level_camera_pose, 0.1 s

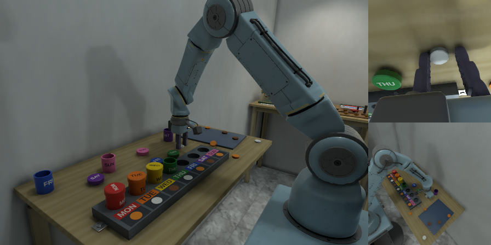R -9 330 811, 0 100 1, 56 0 83, 33. Base. Camera 343, 1 28 96, 100 -3 0
R498583453500600501556500583033 B500500500

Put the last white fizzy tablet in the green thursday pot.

R498583453500600501556500583023
